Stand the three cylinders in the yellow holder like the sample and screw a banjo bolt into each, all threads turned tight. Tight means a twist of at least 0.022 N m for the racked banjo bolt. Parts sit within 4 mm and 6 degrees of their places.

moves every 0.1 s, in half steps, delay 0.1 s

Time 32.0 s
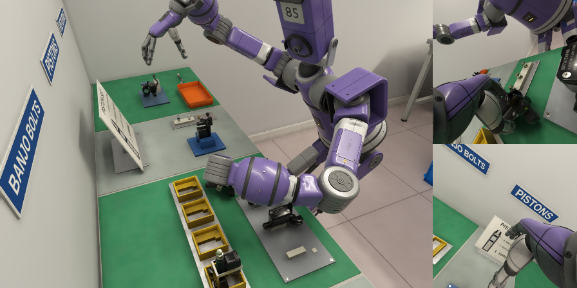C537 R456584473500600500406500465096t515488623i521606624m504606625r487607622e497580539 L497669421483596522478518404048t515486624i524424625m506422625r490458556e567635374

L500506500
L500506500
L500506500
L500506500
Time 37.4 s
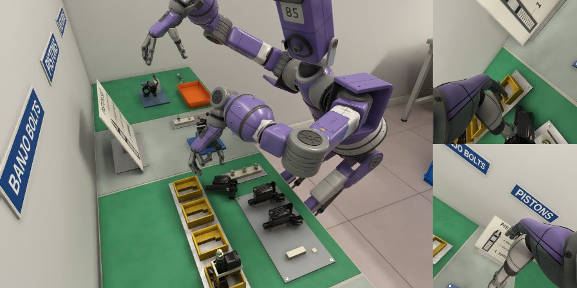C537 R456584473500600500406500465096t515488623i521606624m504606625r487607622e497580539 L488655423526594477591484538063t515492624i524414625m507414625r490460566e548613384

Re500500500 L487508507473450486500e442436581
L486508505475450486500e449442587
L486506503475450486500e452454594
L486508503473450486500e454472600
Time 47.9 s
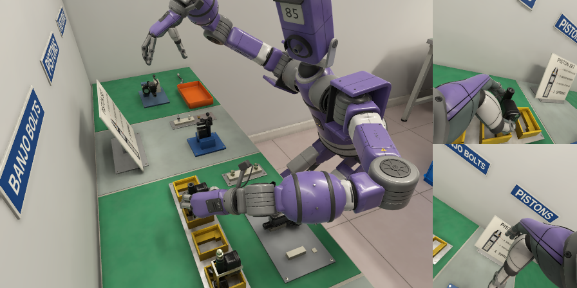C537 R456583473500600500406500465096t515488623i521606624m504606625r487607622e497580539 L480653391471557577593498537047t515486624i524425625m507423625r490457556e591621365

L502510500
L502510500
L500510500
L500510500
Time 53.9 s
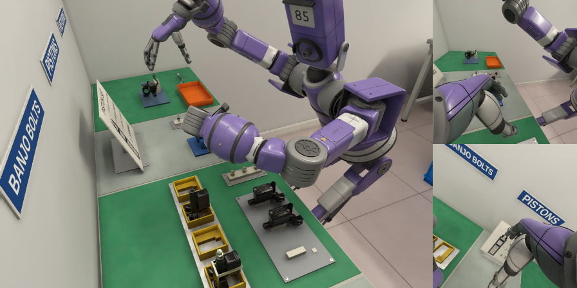C537 R461583461500600500406500465096t515488623i521606624m504606625r487607622e502580527 L504641446558578523536500407063t515492624i524415625m506414625r490460566e546616377

B500534501
B500535501
L500500500 B500537501
B500538501
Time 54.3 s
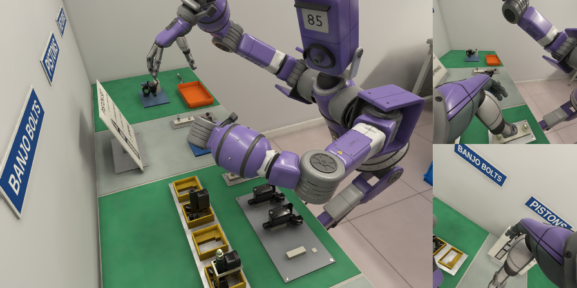C537 R466583447500600500406500465096t515488623i521606624m504606625r487607622e507580513 L509641432558578523536500407063t515492624i524415625m506414625r490460566e551616364

B500538501
B500539501
B500539501
B500538501
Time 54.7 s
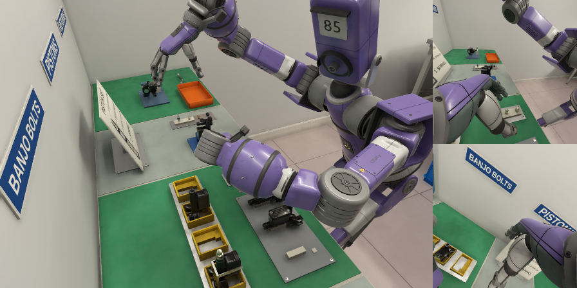C537 R471583431500600500406500465096t515488623i521606624m504606625r487607622e512580497 L515641416558578523537500407063t515492624i524415625m506414625r490460566e558616348

B500538501
B500536501
B500535501
B500533501
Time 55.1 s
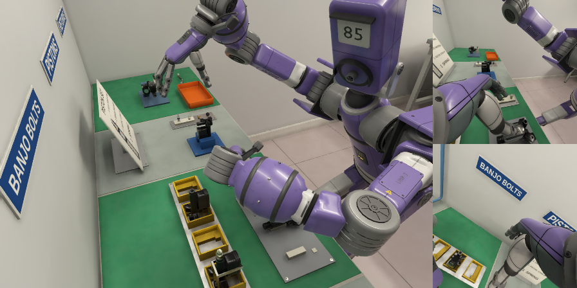C537 R477583415500600500407500464096t515488623i521606624m504606625r487607622e518580481 L521641401558578523537500407063t515492624i524415625m506414625r490460566e564616332

B500531501
B500529501
B500526500
B500523500
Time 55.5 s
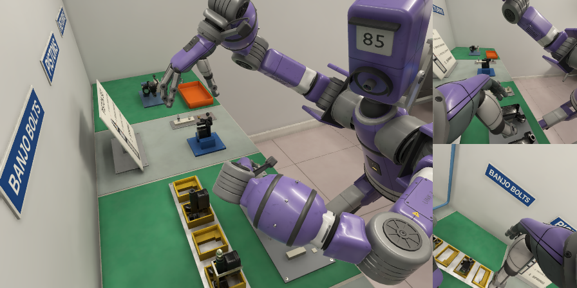C537 R482583403500600500407500464096t515488623i521606624m504606625r487607622e523580468 L525641389557578523537500407063t515492624i524415625m506414625r490460566e569616319

B500519501
B500516501
B500513500
B500509500
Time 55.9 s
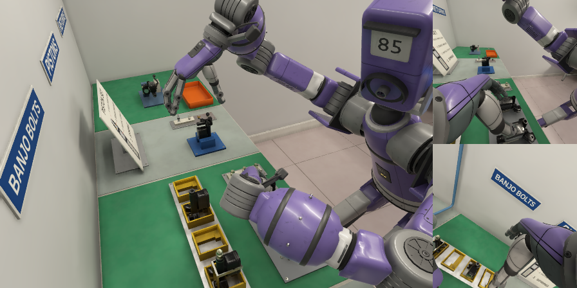C537 R485583393500600500407500464096t515488623i521606624m504606625r487607622e526580460 L529641379557578523537500407063t515492624i524415625m506414625r490460566e572616311

B500505500
hold
hold
hold
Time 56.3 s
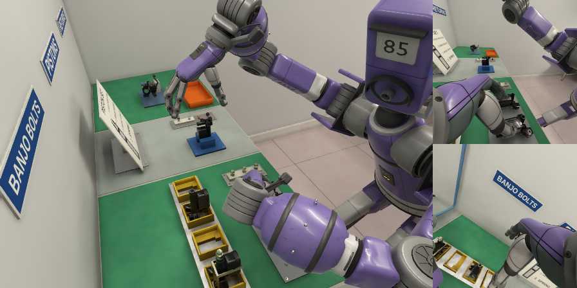C537 R486583391500600500407500464096t515488623i521606624m504606625r487607622e527580458 L530641377557578523537500407063t515492624i524415625m506414625r490460566e573616309

hold
hold
L506526501t500496500i500503500m500504500
L512550505500502500500t500493500i499504500m500503500
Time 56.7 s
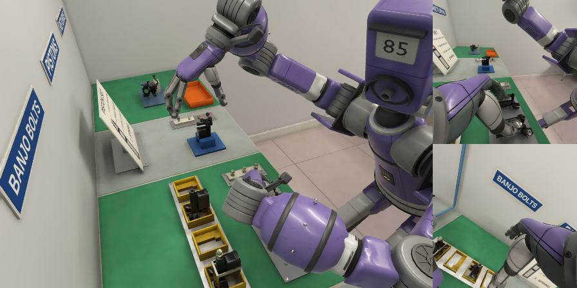C537 R486583391500600500407500464096t515488623i521606624m504606625r487607622e527580458 L530642377557579523537500407063t515492624i524415625m506414625r490460566e573616309

L514552505t500498500i500502500m500502500
L512540503500502502500t500495500i500503500m500503500
L506522501t500501500i500499500m500501500
Li500499500
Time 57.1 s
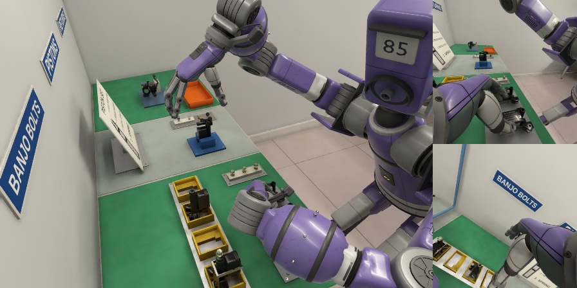C537 R486583391500600500407500464096t515488623i521606624m504606625r487607622e527580458 L532651378557579523536500407055t515488625i524418625m506417625r490460566e575621307

L500500500i500499500
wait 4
L500500498
hold
hold
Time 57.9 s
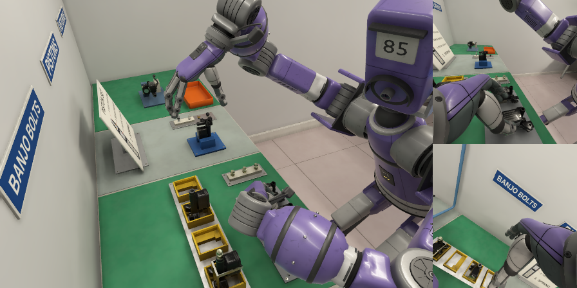C537 R486583391500600500407500464096t515488623i521606624m504606625r487607622e527580458 L532652378557579522536501407056t515488624i524418625m506418625r490460566e575622307

hold
L508522505498500498500t500495500i500505500m500505500
L517542509e506514496
L519546508t500495500i500505500m500505500e507512493
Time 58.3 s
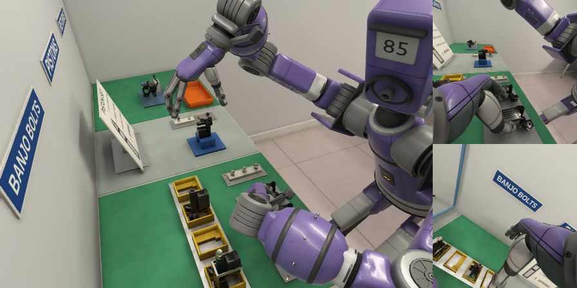C537 R486583391500600500407500464096t515488623i521606624m504606625r487607622e527580458 L534655378558579522536499407052t515486625i524420625m506420625r490460566e575623307

L517540507t500496500i500505500m500505500e509516493
L514530505t500496500i500505500m500505500
L510522503t500496500i500505500m500505500
L504514502t500496500i500505500m500505500
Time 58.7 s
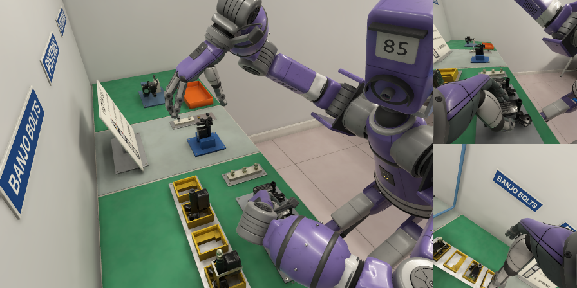C537 R486583391500600500407500464096t515488623i521606624m504606625r487607622e527580458 L537663380558579522536499407040t515481625i524426625m506427625r490460566e577626306

L502508500t500496500i500505500m500505500
Lt500495500i500505500m500505500
Lt500495500i500505500m500499500
Lt499500500i500505500
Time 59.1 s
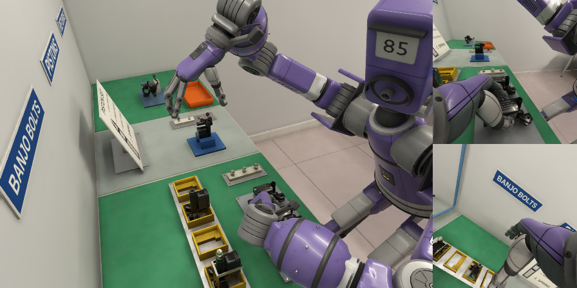C537 R486583391500600500407500464096t515488623i521606624m504606625r487607622e527580458 L538664380558579522536499407031t515478625i524432625m506431626r490460566e577627305

Li500505500
Lt500492498i499503499m500505499
Lt501482496i499506498m500510498r500500498
L500494500t503473492i498510496m500513496r500500497
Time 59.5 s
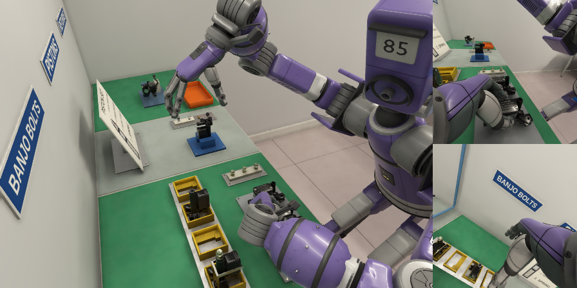C537 R486583391500600500407500464096t515488623i521606624m504606625r487607622e527580458 L538664380558579522536499407030t515477624i524434626m506431625r490460566e577627305

L496464498498500504500i498511496
L488434497497500508500t503474492i498512496m499513495r500500497
L479434494492500519500r500500497e496454498
L473454492488502529500t503475492e502454496
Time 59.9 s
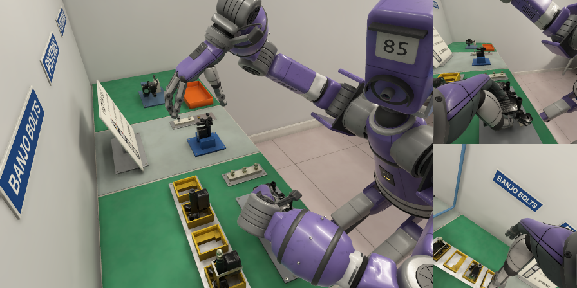C537 R486583391500600500407500464096t515488623i521606624m504606625r487607622e527580458 L536656379554582520536499407027t515475624i523435625m506431625r490460562e577624305

L471472492487502535500r500500497e507462493
L471482492487500535500
L473488490487500535500
L473490490487500537500r500499498
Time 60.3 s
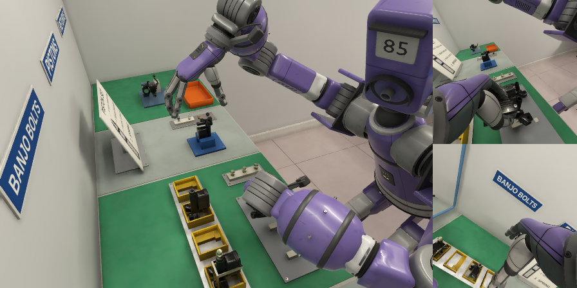C537 R486583391500600500407500464096t515488623i521606624m504606625r487607622e527580458 L529650377532594511536499407027t515475624i523435625m506431625r490460558e578615304

L473492492487500537500
L473492492485500537500
L473492494487500535500r500499499e513480491
L473494494487500535500
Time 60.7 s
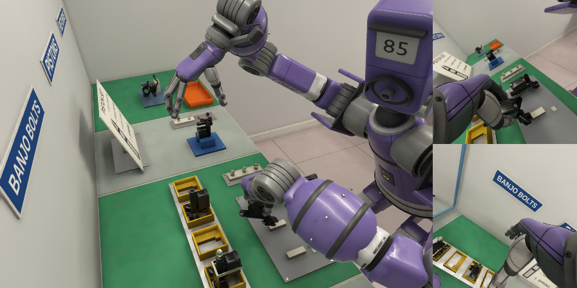C537 R486583391500600500407500464096t515488623i521606624m504606625r487607622e527580458 L522649375505600501536499407027t516475624i523435625m506431625r490459557e580612303

L473494494487500535500
L473494492485500537500t502475492r499499499
L473494492485500535500
L473496494487500535500
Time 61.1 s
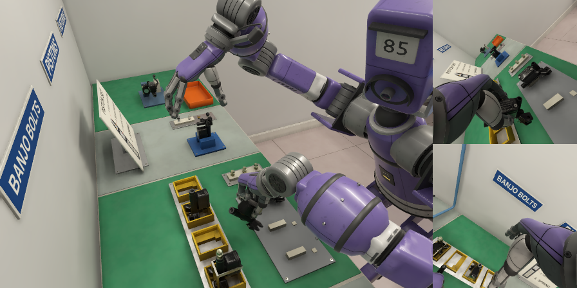C537 R486583391500600500407500464096t515488623i521606624m504606625r487607622e527580458 L515648373478597491536499407027t516475624i523435625m506431625r490457556e582609301

L471496494487500537500
L473498494487500535500e509494493
L473498494487500535500
L471498494485500535500
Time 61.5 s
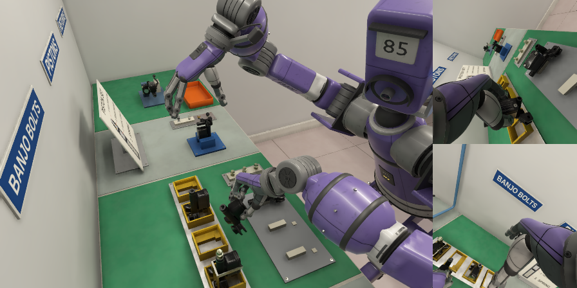C537 R486584391500600500407500464096t515488623i521606624m504606625r487607622e527580458 L508648371454587482536500407027t516475624i523435625m506431625r489457555e584608300

L471500494485500535500
L469502495487502537500
L463510491487502535500
L459520489487500533500
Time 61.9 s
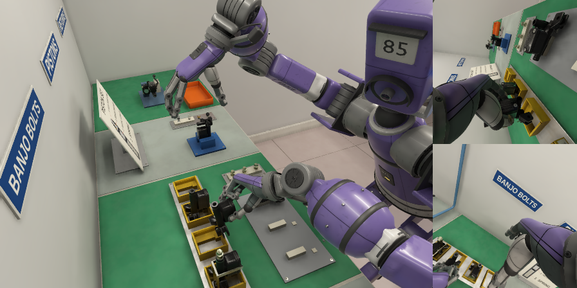C537 R486583391500600500407500464096t515488623i521606624m504606625r487607622e527580458 L502647370435572475536500407027t516475624i523435625m506431625r489457555e584611299

L463528489492500521500
L471530490495500510500t501475492
L483518493
L496506498
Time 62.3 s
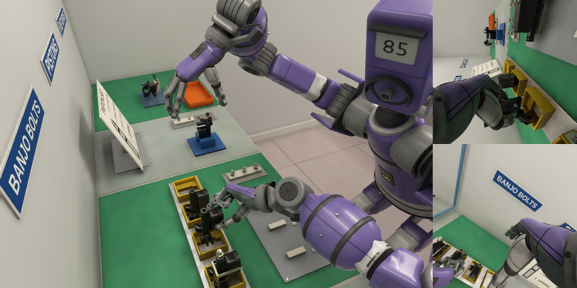C537 R486583391500600500407500464096t515488623i521606624m504606625r487607622e527580458 L493652367425559471536499407027t516475624i523435625m506431625r489457555e583619300

hold
hold
L500498500500500502500
L500498498498502502500
L502502498
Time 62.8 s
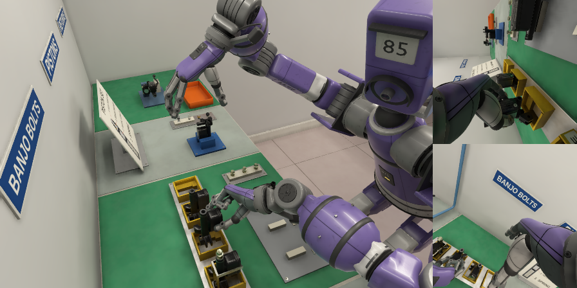C537 R486583391500600500407500464096t515488623i521606624m504606625r487607622e527580458 L493653367424558471536499407027t516475624i523435625m506431625r489457555e582620300

L500506500t500476493i499512497
L500510500498500500500
L500510500
L502512500
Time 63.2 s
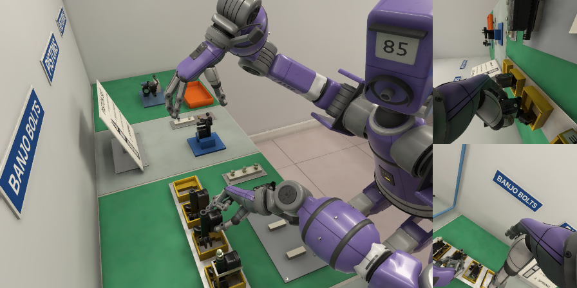C537 R486583391500600500407500464096t515488623i521606624m504606625r487607622e527580458 L493654367423557471535498406027t515475624i524435625m506431625r489457555e583620300

L502510500
L500510500
L500510500
L500512502
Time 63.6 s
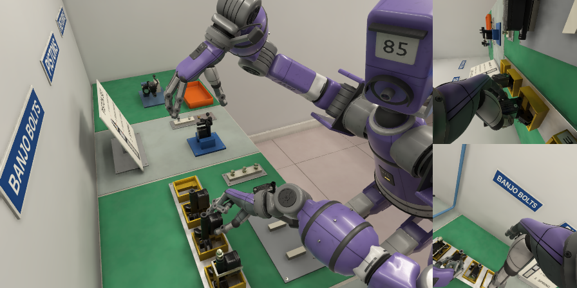C537 R486583391500600500407500464096t515488623i521606624m504606625r487607622e527580458 L493656367423557470535498406027t515475624i524435625m506431625r489457555e583622300

L500510502
L500510500e500500500
L500510500
L500510500
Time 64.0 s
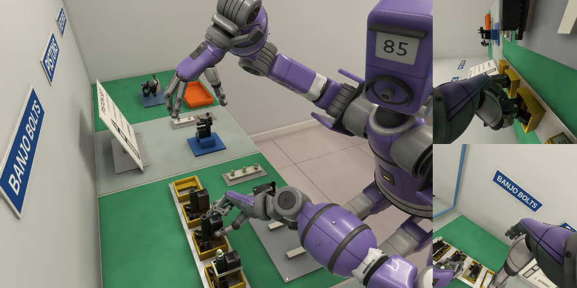C537 R486583391500600500407500464096t515488623i521606624m504606625r487607622e527580458 L493659367423557470535498406027t515475624i524435625m506431625r489457555e583623300

L500512500
hold
L500502500
hold
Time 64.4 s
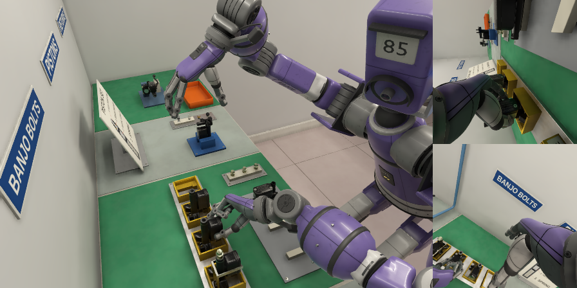C537 R486583391500600500407500464096t515488623i521606624m504606625r487607622e527580458 L493661367423557470535498406027t515475624i524435625m506432625r489457555e583625301

hold
Lt501483496i499507498m500509497
Lt500496499i500502499m500502499
L500498500t500501500i500499500m500499500
Lt500501500i500498500m500498500
L502496502t500501500i500498500m500498500
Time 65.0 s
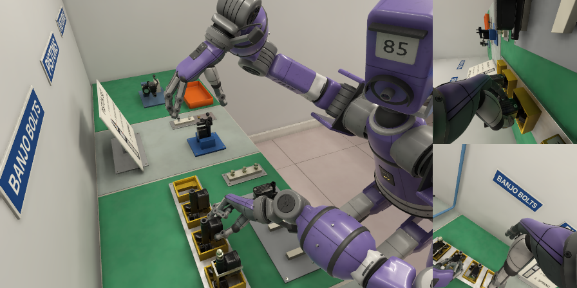C537 R486583391500600500407500464096t515488623i521606624m504606625r487607622e527580458 L493661367423557470535498406029t515477625i524435625m506431625r489457555e583625301

L504494502t500502500i500497500m500497500
L510492505t500506500i500492500m500494500r500501503
L519484508t500510500i500485500m500489500r501502506
L533468513502500496500t500509500r501503507
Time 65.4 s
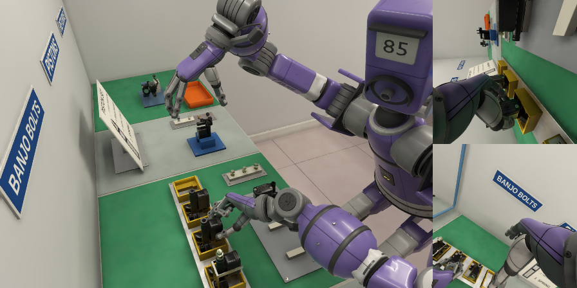C537 R486583391500600500407500464096t515488623i521606624m504606625r487607622e527580458 L494660368423557470535498406037t515480625i524430625m506427626r489457556e583624300

L544454520505500490500r500502506
L540458527508500479500i500498500r500500505
L530470528511500469500
L522482524513500465500
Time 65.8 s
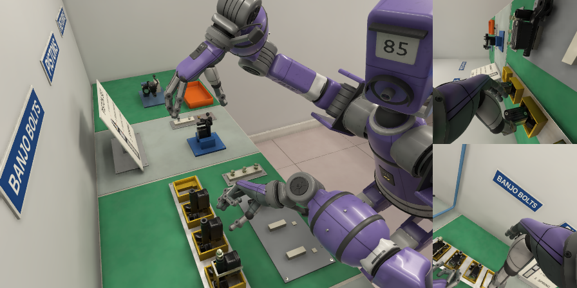C537 R486583391500600500407500464096t515488623i521606624m504606625r487607622e527580458 L502652372428564472535499406056t515489625i524417625m506418626r490460564e583618299

L516488523513500465500r500500501e485462513
L512490521513500467500e483466517
L510492521513498465500
L510492521513498465500
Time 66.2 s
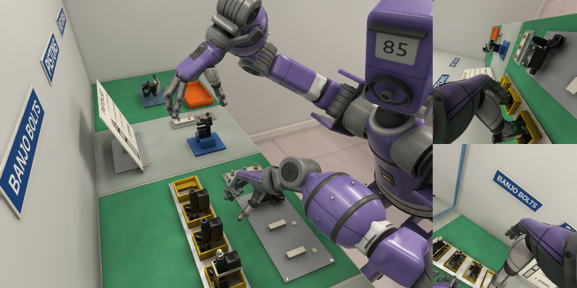C537 R486583391500600500407500464096t515488623i521606624m504606625r487607622e527580458 L507650377447582479534498406057t515489625i524417625m506418626r490460566e580610302

L512494521515500465500
L512494519515500467500
L512496519513500467500
L510494521513500467500
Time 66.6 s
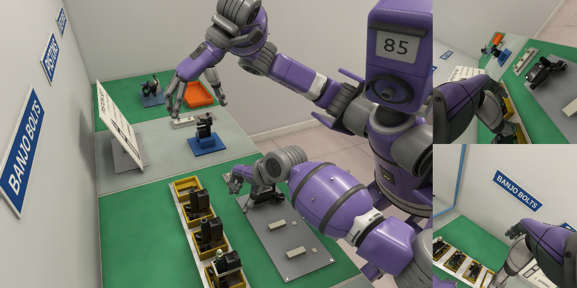C537 R486584391500600500407500464096t515488623i521606624m504606625r487607622e527580458 L510649382470595488535499406057t515489625i524417625m506418626r490460566e576608306

L510494521513500467500
L510496519513500467500
L510496519513500467500e480504522
L510496519513500467500
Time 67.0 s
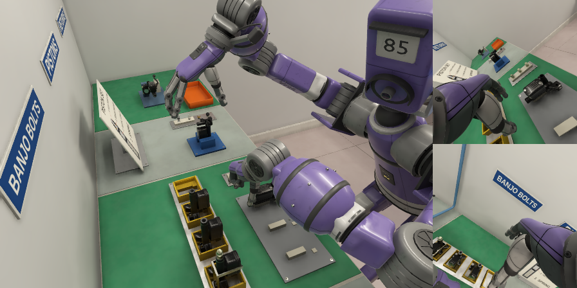C537 R486583391500600500407500464096t515488623i521606624m504606625r487607622e527580458 L513648386494600498534500406057t515489625i524417625m506418626r490460566e572610311

L510496521513498467500
L510496521513498467500
L512498519513500465500
L512500519513500467500
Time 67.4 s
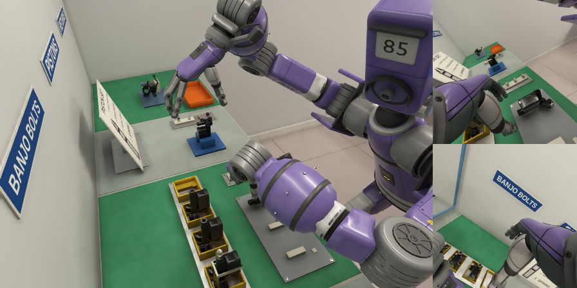C537 R486583391500600500407500464096t515488623i521606624m504606625r487607622e527580458 L516647391516598506535500406057t515489625i524417625m506418626r490460566e567612316

L512502521511500467500
L512506521511500467500
L514512523513500467500e488524521
L518524521512500471500e495528512
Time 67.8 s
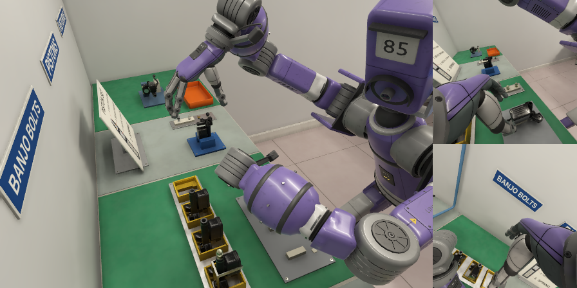C537 R486583391500600500407500464096t515488623i521606624m504606625r487607622e527580458 L520647396543589516535500406057t515489625i524417625m506418626r490460566e563617321

L520532518508500477500e497528508
L513522511505500488500
L506508503
hold
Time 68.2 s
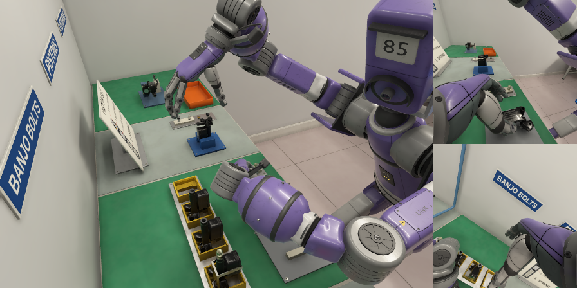C537 R486584391500600500407500464096t515488623i521606624m504606625r487607622e527580458 L524652400557579522535500406057t515489625i524417625m506418626r490460566e562622324

hold
L508522503498498500500t500498500i500503500m500503500
L517542507498496498500t500495500i500505500m500505500
L521546508i500505500m500505500
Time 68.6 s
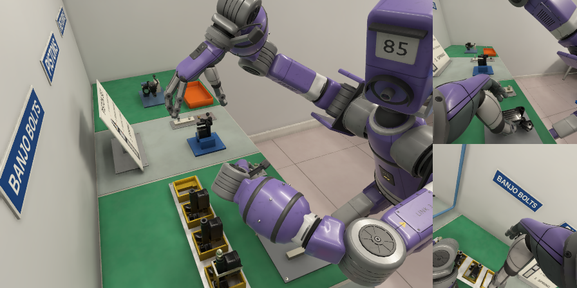C537 R486583391500600500407500464096t515488623i521606624m504606625r487607622e527580458 L525654400557579522535500406056t515489625i524418625m506418626r490460566e563623323

L517540507t500496500i500505500m500505500
L512530505t500496500i500505500m500505500
L508522503t500496500i500505500m500505500
L504514502t500496500i500505500m500505500
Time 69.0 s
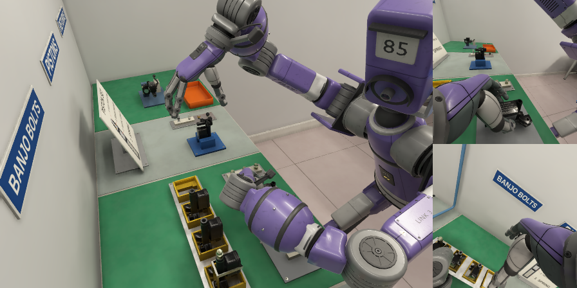C537 R486583391500600500407500464096t515488623i521606624m504606625r487607622e527580458 L528662402558579522536499407044t515484625i524424626m506425626r490460566e564628321

L502506502t500495500i500505500m500505500
L502502500t500495500i500505500m500506500
Lt500495500i500506500m500500499
Lt500498500i500506500
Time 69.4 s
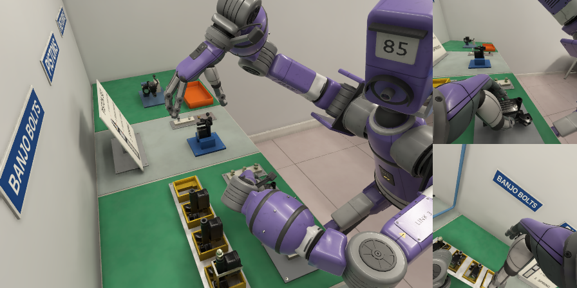C537 R486583391500600500407500464096t515488623i521606624m504606625r487607622e527580458 L529664402558579522536499407033t515478625i524431626m506430626r490460566e565629321

Lt499499500i500506500
Lt500494499i499502499m500502500
Lt501485497i499506498m500507499r500500498
L500494500t502476493i498510496m500511497r500500497
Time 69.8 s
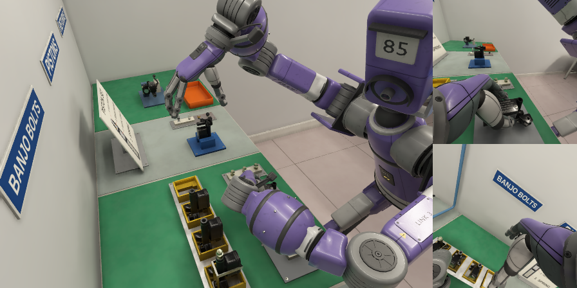C537 R486583391500600500407500464096t515488623i521606624m504606625r487607622e527580458 L529664402558579522537499407031t515478625i524435626m506430625r490460566e565629321

L494466500498500504500t502474492i498513496m500511496e498474498
L486434499497500510500i498513496m500512496r500500497e492452501
L476432500494500521500r500500497e492446503
L470450502488500529500
